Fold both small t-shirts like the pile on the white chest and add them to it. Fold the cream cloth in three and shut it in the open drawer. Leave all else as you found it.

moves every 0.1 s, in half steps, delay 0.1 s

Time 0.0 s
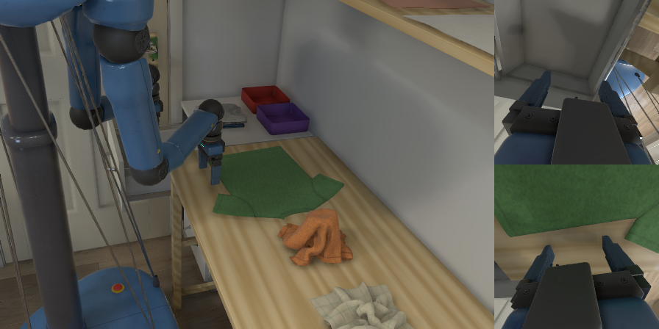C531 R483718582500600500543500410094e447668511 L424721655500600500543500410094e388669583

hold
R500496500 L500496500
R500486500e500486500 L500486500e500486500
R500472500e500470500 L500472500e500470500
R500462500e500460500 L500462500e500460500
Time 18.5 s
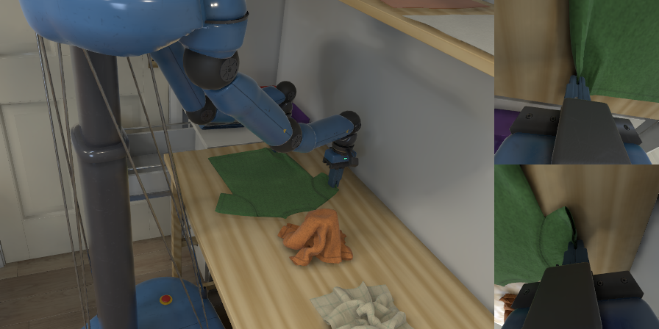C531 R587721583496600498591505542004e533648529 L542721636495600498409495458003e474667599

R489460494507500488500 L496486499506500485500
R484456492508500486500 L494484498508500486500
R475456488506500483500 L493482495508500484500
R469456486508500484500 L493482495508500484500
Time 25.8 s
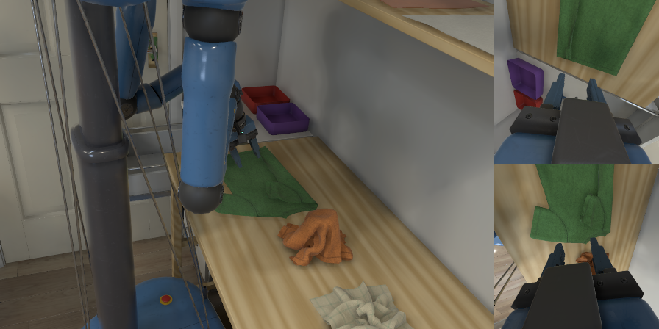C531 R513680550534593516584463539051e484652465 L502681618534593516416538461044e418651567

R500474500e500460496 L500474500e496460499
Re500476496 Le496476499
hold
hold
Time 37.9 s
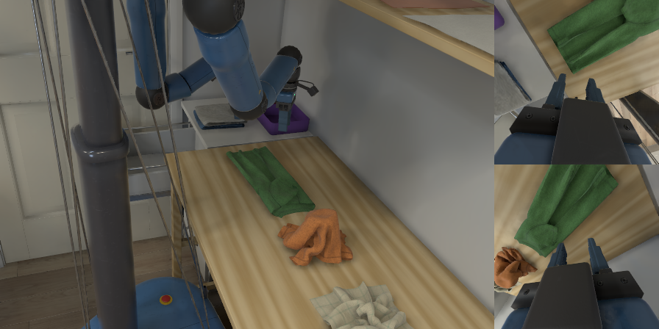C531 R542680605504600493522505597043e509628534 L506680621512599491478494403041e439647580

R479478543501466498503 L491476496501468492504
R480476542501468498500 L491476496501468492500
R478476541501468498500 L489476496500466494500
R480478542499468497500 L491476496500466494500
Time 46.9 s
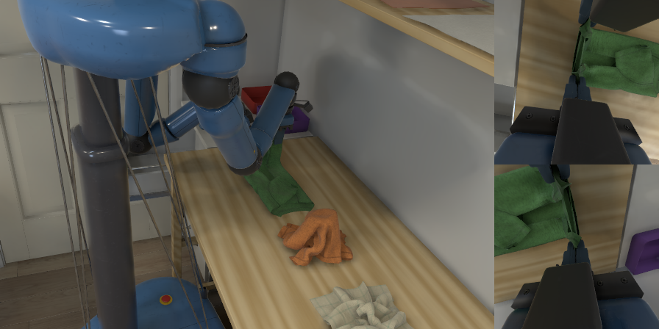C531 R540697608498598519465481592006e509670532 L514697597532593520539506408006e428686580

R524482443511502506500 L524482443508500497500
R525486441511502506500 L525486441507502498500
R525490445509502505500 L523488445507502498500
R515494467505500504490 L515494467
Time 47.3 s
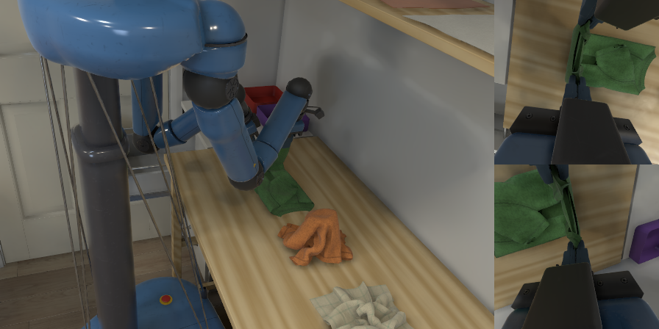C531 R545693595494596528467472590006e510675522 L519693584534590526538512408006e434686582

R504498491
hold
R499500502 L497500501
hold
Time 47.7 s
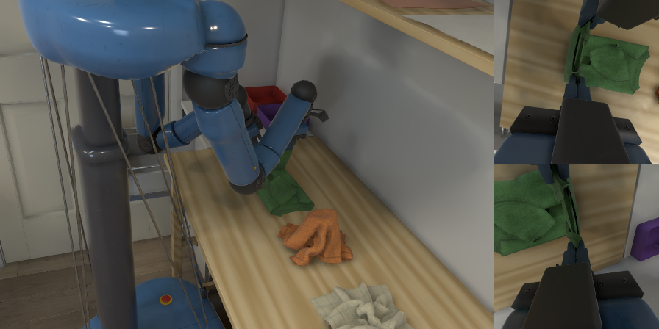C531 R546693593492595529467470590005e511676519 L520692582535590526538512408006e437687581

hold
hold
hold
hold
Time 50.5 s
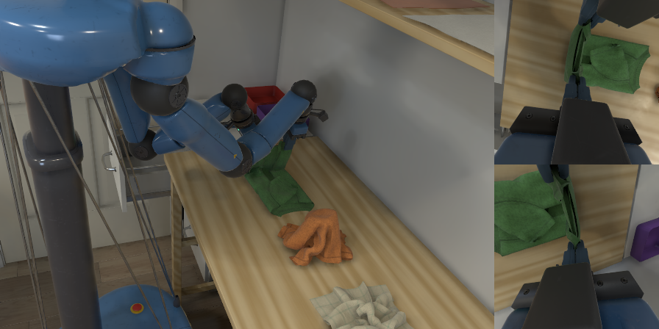C531 R546693593492595529467470590005e502663519 L520692582534590526538512408006e434685568

R511498506 L511500504 B494500500
R507498503 L506500502 B496500500
R504500501
hold
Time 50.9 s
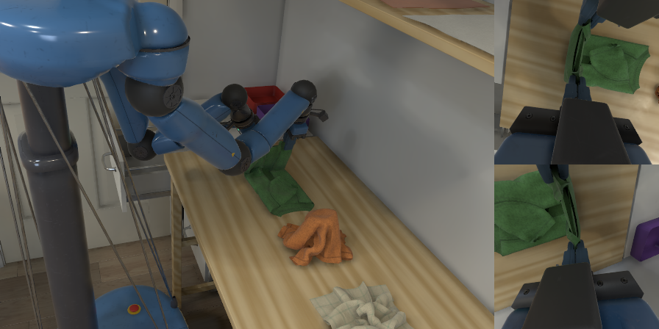C531 R546693593492595529467470590005e501661518 L520692582535590526538512408006e434684567

L502500501
hold
hold
hold
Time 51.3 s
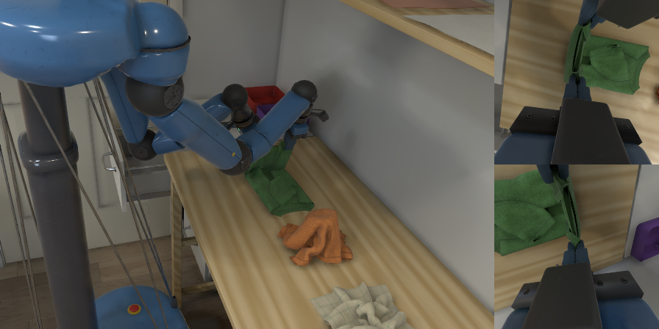C531 R546693593492595529467470590005e501661518 L521693582534590526538512408006e434684568

R509498471506502502500 L511496472505500498500
R521498446509502504500 L521496446510500497500
R526500437511502506500 L526500437510502497500
R525504439512502507500 L525504439510502497500
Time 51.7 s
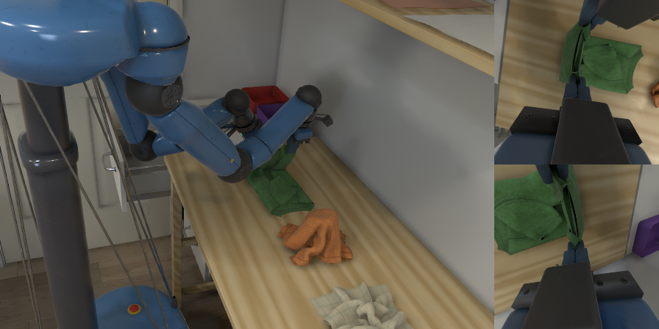C531 R549693585491594533469466589005e501664514 L523692574536588530538516409006e435684566

R524510443511502506500 L523510445507500498490
R522514448511502506500 L522514448507500498500
R520518452511502506500 L520516452508502497500
R520520454511502506500 L520520454508502497500
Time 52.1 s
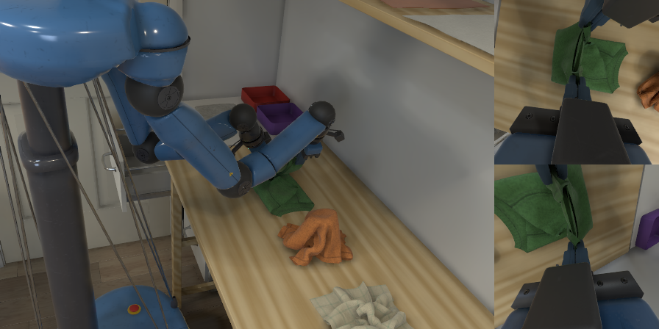C531 R554695573487590541472457586005e502669504 L529695562537586536538521410006e439682561

R518522458511502506500 L516522459507500498500
R516526463509502505500 L514524463507500498500
R514528469509502505500 L514528469508502497500
R511528472509502505500 L513530473508502497500
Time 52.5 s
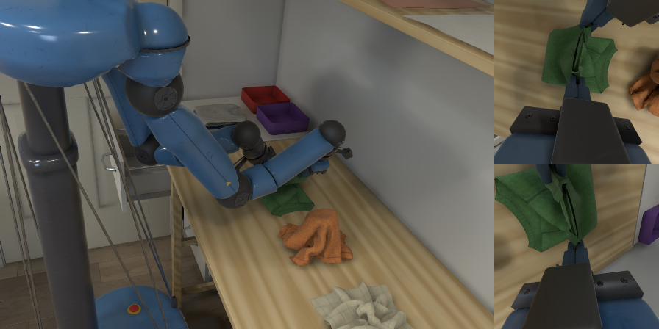C531 R558701564484586548475449583005e502672497 L532700553539583541538526411005e440682557

R509530478511502504500 L509530478507500498500
R509530482511502504500 L507530481505500498500
R506532485509502505500 L506530485505502498500
R504532489507502505500 L504530489507502498500
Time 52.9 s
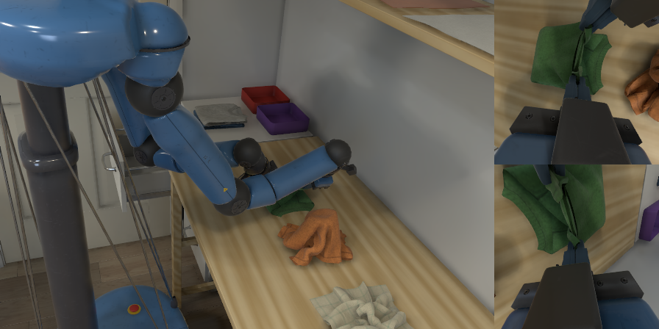C531 R560708559481581555478442579005e501674492 L535707548541580545538529412005e441681555

R503530493507502503500 L503530493507500498500
R501526496507502503500 L500528496505500498500
R501516498 L499516497
L500504500
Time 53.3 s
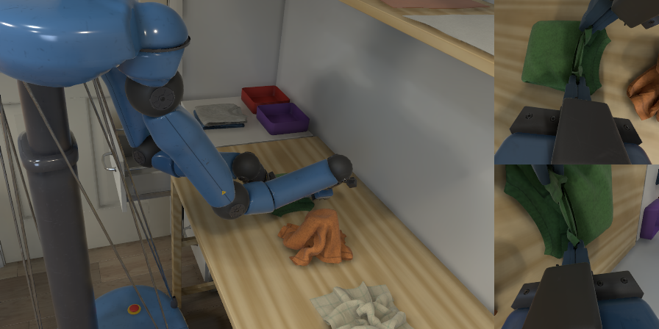C531 R561714557479578559481437576005e500675490 L535714547542577548538533414005e440681554

hold
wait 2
R500500500502500501500
hold
R500498500
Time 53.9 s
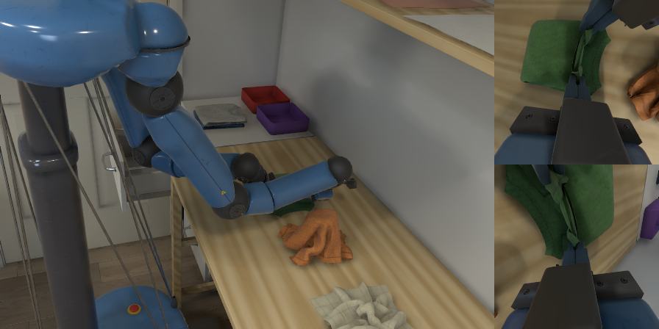C531 R561714557480578560481437575005e500675489 L535714547542577548538532414005e440681554

hold
hold
R499498502500500500513 L499498502500500500513
R499498504500500500525 L499498504500500500525
R498496506 L496498505
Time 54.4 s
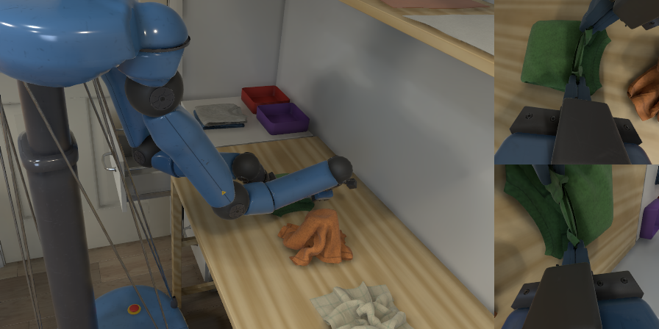C531 R561714558479578560481437575005e500675489 L535714547542577548538532414005e440681554

R498494506 L495498507
R498494506 L496498505
R499496504 L499498504
L499498502
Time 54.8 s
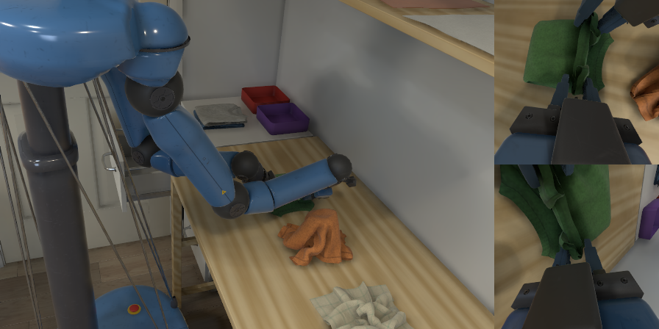C531 R560713559479577560481437575030e500675490 L534713548542577548538532414030e439682555

R500498500
R503494493 L501494492
R506488485 L504488484500500500503
R506484483500500500503 L504482484
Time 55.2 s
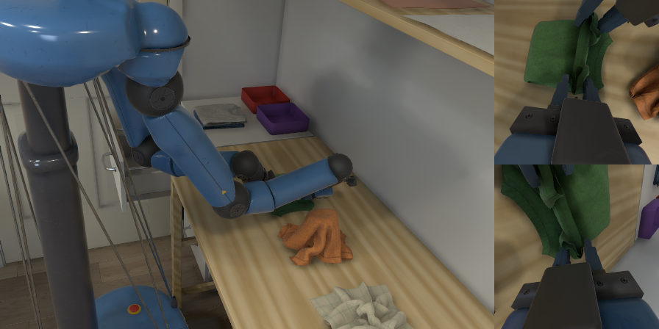C531 R561712558479577560481437575030e500675490 L535712547542577548538532414030e439682555

R506482485498500499507 L503480486500500500507
R504480489491498496500 L501478487495502496500
R503480493483496494509 L499476491488504491505
R501482498481496493500 L496476499486504491500
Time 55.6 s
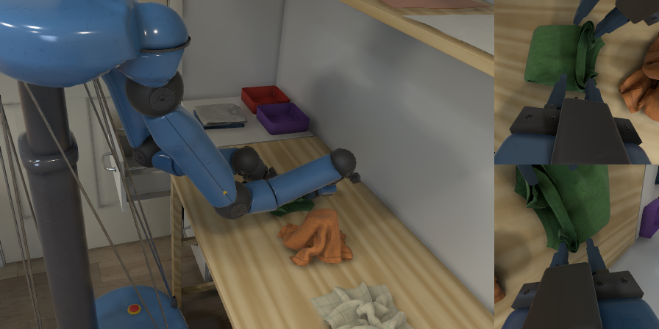C531 R562708555480581556479441578041e501674489 L535708544544577545538529412042e440681553

R498484499482498495500 L494476504488502491500
R497486501484498496500 L494480504490502492500
R499490504489498496504 L496486505493502495503
R496496511491498495500 L493492512494502498500
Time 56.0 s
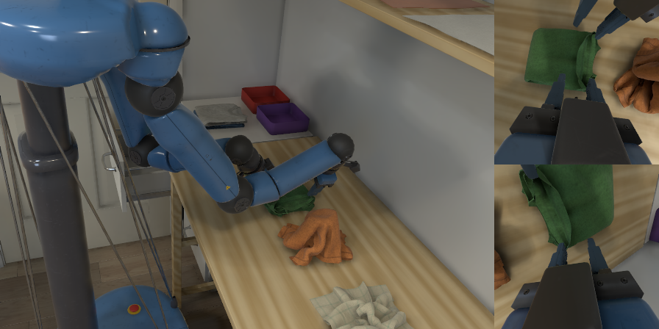C531 R562705555483588545476452584045e503673493 L534703545550578537538519409045e437682556

R490500522488496493503 L489496524492504499503
R483500534482496491500 L483496539487504499500
R479498545480496490503 L479494550485504501503
R477498549478496490500 L478494552485506501500
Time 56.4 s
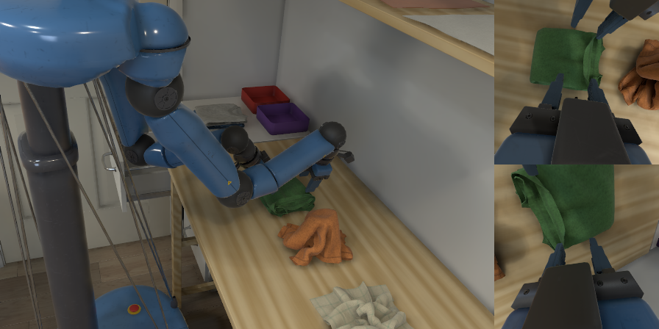C531 R559705560487593534471463588051e502671497 L531702551551580530535512407051e432684560

R480500546476498489500 L478494552485506501503
R480500546476498489500 L478494552485506501500
R479498545478496490505 L479494550485506501503
R479496545478496490500 L479494550485506501500
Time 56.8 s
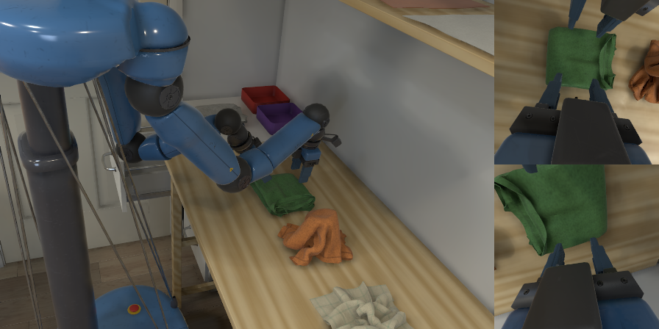C531 R555705571494598517467482593056e501667508 L526701563552584517531500405057e425686565

R481496544478496490500 L478494547485506501500
R485498535482496491500 L483494539489504500500
R489498524489498494500 L488496525494502500500
R494498511495500496500 L493498512
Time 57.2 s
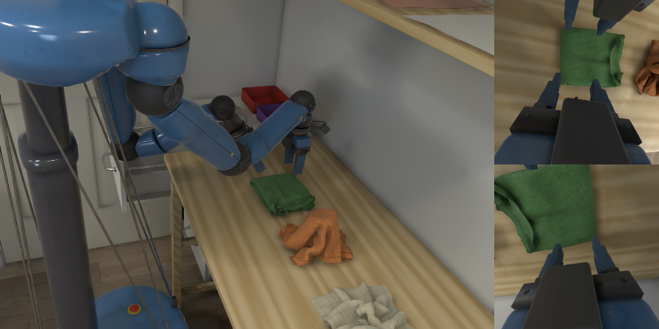C531 R551704580501600502463499593056e500662518 L522699573552585506527490404057e421686568

hold
hold
hold
R498508510498498499500 L502512505499498502500
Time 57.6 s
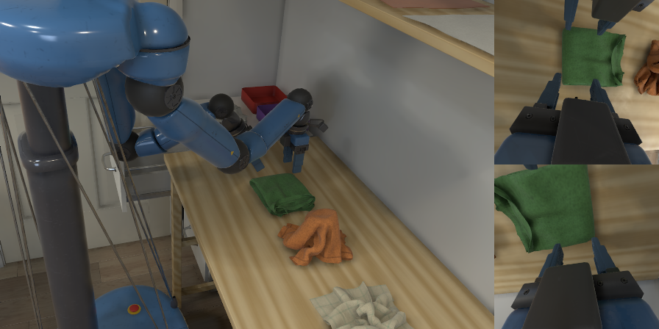C531 R550704581502600500463500593056e499661520 L522699573553585506527490404057e420686568

R495518518494498500500 L503526510
R493528523488498498500 L504538512499496502500
R493536525486498497500 L503548514499496502500
R493540523491500496500 L502550511499498502500
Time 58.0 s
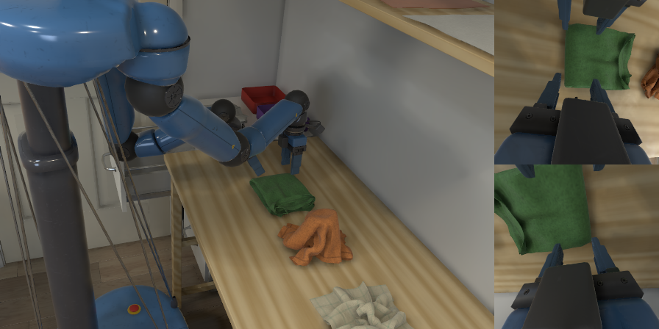C531 R549709585503600494462507592056e500658524 L523706575551586506529490405057e419686568

R495540518496500499500 L501548509499498502500
R496534509 L500538504
R499524502 L500526500
R500518500 L501518498
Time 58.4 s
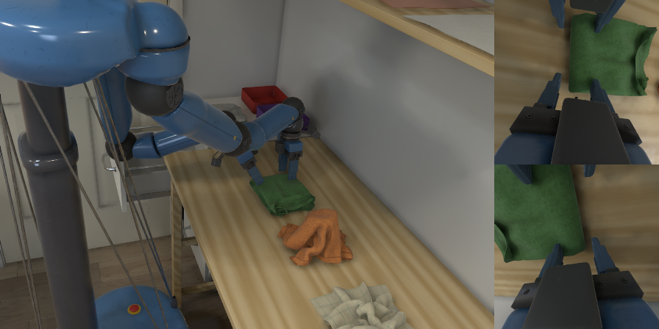C531 R549718588504599490462510592057e500653528 L523716577550586507530490405057e417686568

R500514500 L500514500
R500512500 L500512500
R500512500 L498510499
L498506499
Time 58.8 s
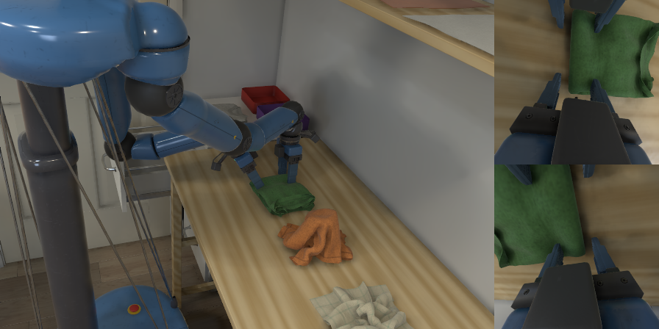C531 R549720588504599491462510592057e500652529 L523719577550586507530490405057e416686568

R499506497500500500500 L500504500
L502502501
R500506500 L502502501500500500500
hold
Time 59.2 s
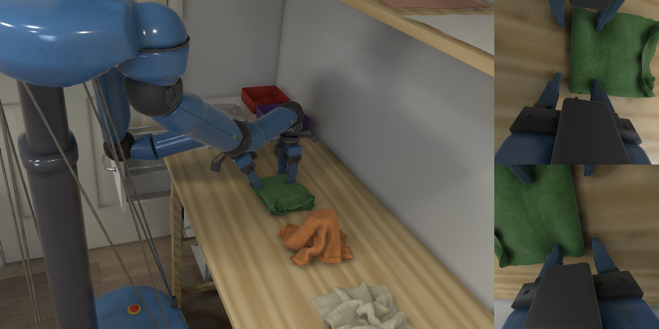C531 R549720588505599490462511592057e500652529 L523719577550586507530490405057e416686568

hold
hold
R501504496500500500495 L503502497500500500494
R503504493500500500488 L504500495500500500488
R503504493 L505500493
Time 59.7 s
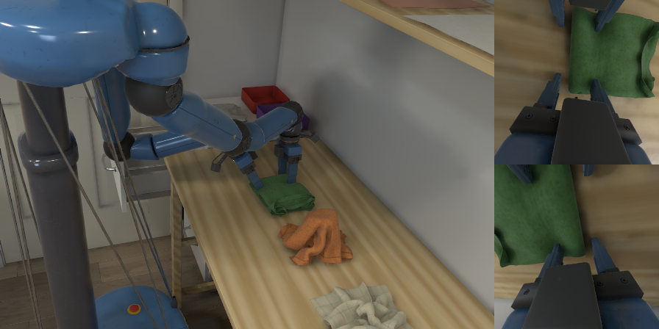C531 R549720588505599490462511592056e500652529 L523719577551586507530490405057e416687568

R504504491501500503486 L503502493500500500481
R503504493 L503502493
R503506493502500501490 L503502493500500500490
R503506493500500500490 L503502493500500500490
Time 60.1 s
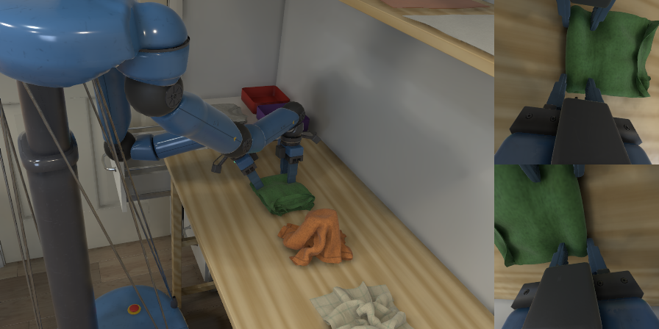C531 R549720586504599490462511592032e500653528 L524719575551586507530489405031e416687568

R501506492500500500495 L502502494499500502496
R503506493 L502502494
R503506493500500500492 L502502494500500500492
R504508491 L503502493
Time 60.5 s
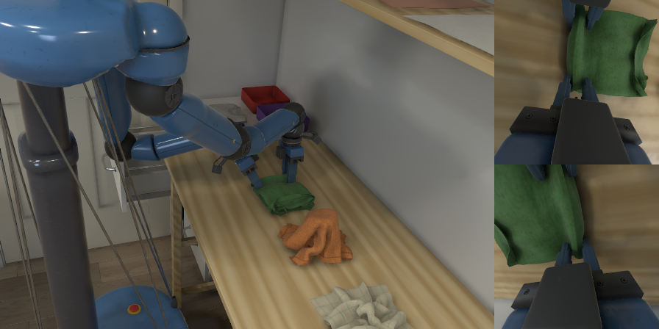C531 R550720585505599490462511592019e500655527 L524719574551586506530489405019e417686568

R502508490501500503492 L503504493502500501493
R502508490 L503504493
R504510491 L503504493
hold
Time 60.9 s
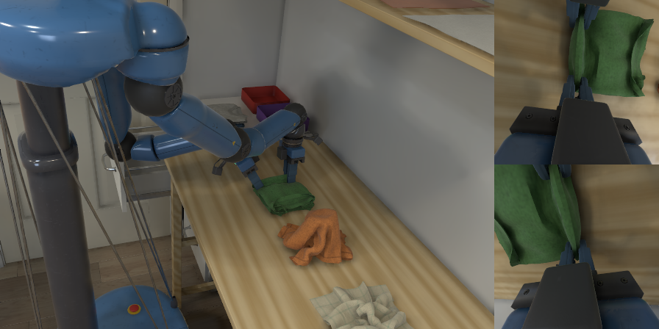C531 R550720584504599491462510592013e500656525 L524719572551586507531490405012e417686568

hold
R501508496498500499490 L501504498499502502494
R502508494 L501504498499502502494
R502510494500500500495 L501506498499500502500
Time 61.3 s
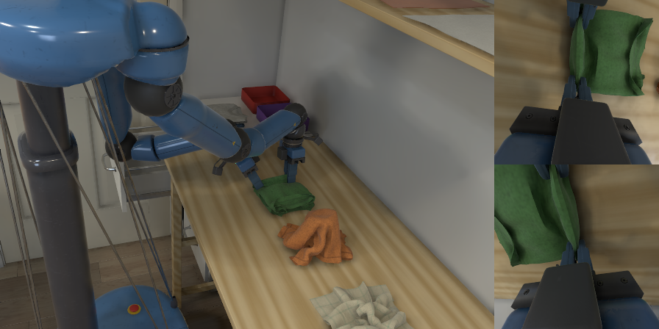C531 R551720583504599490462511592010e500656525 L525719572551586507530490405008e417686568

R502510494500500500495
R501508496500500500495
hold
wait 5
R501506496 L500502500
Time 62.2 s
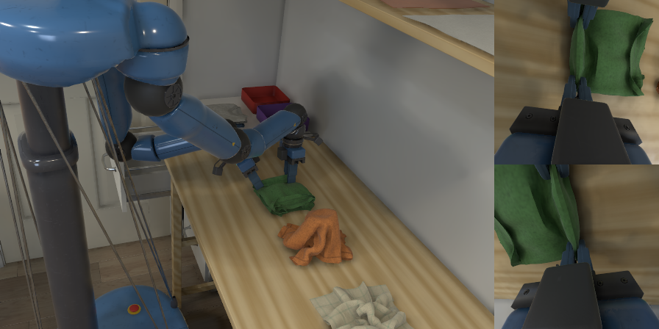C531 R551720583504599491462510592010e500656525 L525719572551586507530490405008e417686568

R501498496e501490498 L500494500e500488500
R501486496e500476500 L503482499e500476500
R501472498e500466500 L501470498e500466500
R501458498e500460500 L500458500e500462500
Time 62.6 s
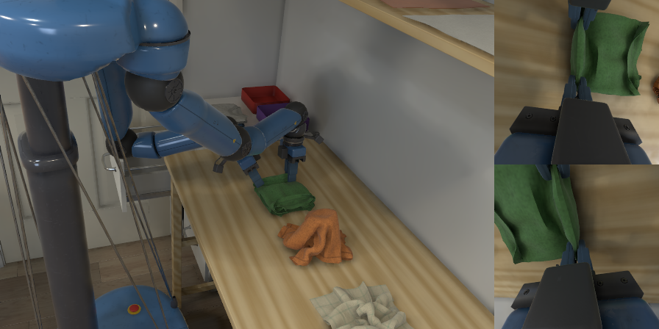C531 R551717582504599490462510592009e500654525 L525716571550586507530490405008e417684568

R500448500e500458500 L498448499e502458501
R500448500e500458500 L498448499e502458501
R500454500e500458500 L500454500e500460500
R500458500e499458502 L500458500e500460500
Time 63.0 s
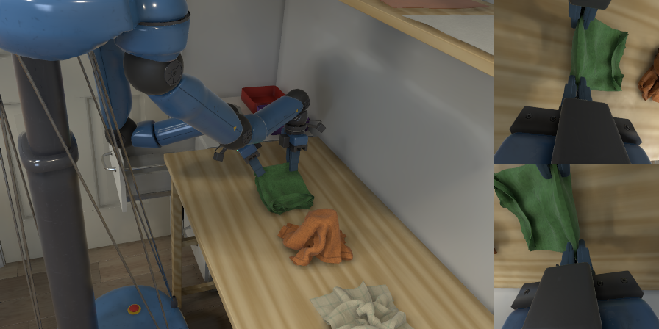C531 R551706582504599491462510592009e500645524 L525705571550586507530490405008e418675568

R500458500e499458502 L500458500e500460500
R500462500e499458502 L500462500e498460499
R500462500e500458500 L500462500e498460499
R500458500e500458500 L498460499e498460499
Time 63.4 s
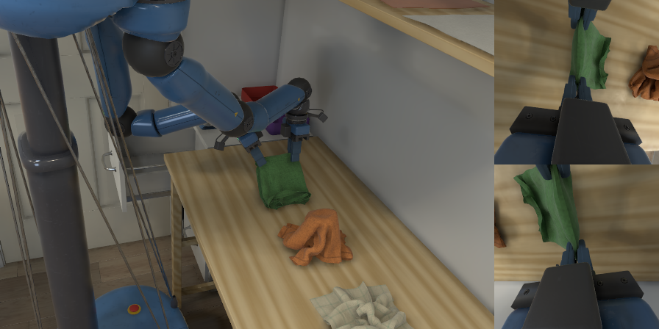C531 R551697583504599491462510592009e500636524 L525696572550586507530490405008e418666568

R500458500e500458500 L498458499e500460500
R500458500e500458500 L500458500e500460500
R500460500e500458500 L500458500e500460500
R500460500e500458500 L500460500e498460499
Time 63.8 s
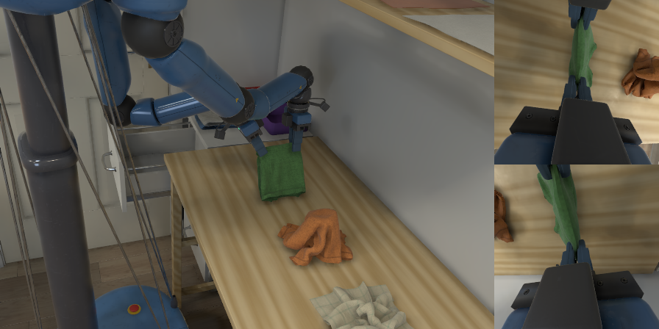C531 R551688583504599491462510592009e500627524 L525686572550586507530490405008e418656568

R498460499e500458500 L498460499e498460499
R498460499e500458500 L498460499e498460499
R500458500e500458500 L500458500e500460500
R500458500e502458501 L500458500e500460500
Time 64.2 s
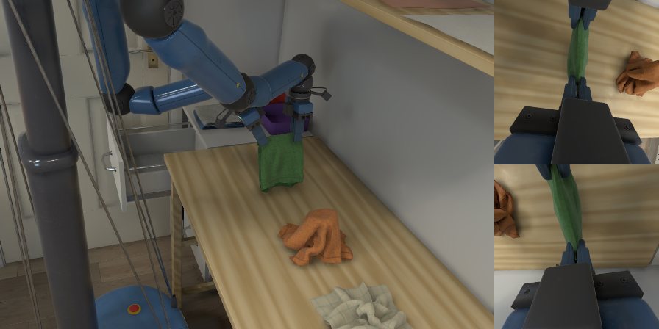C531 R551679583504599491462510592009e500617524 L525677572550586507530490405008e418647568

R501462498e500458500 L500462500e498460499
R501470498e502458501 L498470499e496460500
R500482500e501468503 L498482499e496470500
R499492502 L500492500
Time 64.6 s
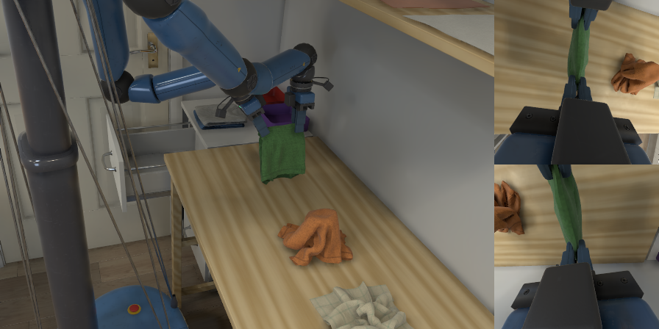C531 R551671582504599490462510592009e500608524 L525670572550586507530490405008e417638568

hold
hold
hold
hold
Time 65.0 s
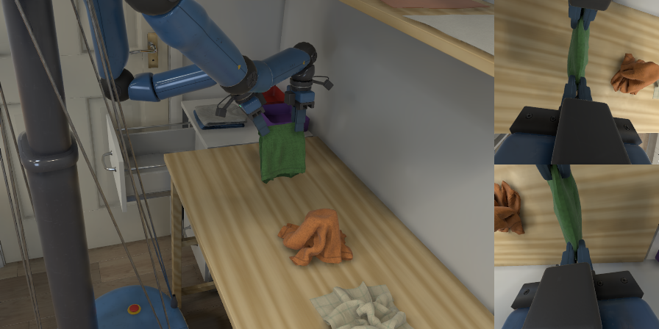C531 R551671583504599491462510592009e500607525 L525670572550586507530490405008e417636568

L499498497
hold
hold
hold
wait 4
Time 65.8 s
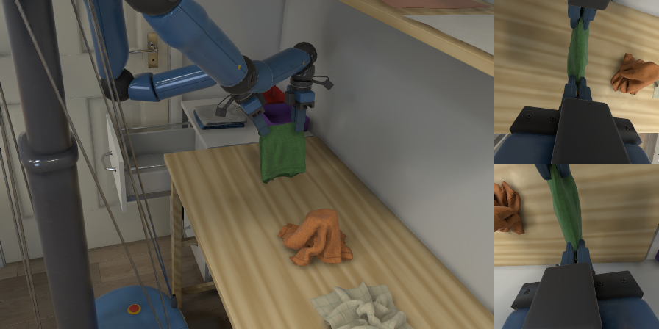C531 R551671583504599491462510592009e500607525 L525670571550586507530490405008e417636568

R500496500500504500500 L498496506500506500500
R501492503499510502500 L497492514500512500500
R503488503501518503500 L496490522501516503500
R504488506503524503500 L494488528502522505500
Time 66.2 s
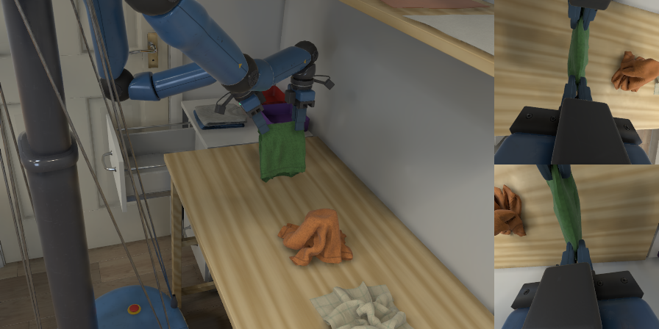C531 R551670583503600490467510594009e501606525 L524668573550586504524490404008e417636568

R504488506505526504500 L495486530504526506500
R504486506506528502500 L498486533505526504500
R504484506506530502500 L500488534505526504500
R504484506506530502500 L500488534507528505500
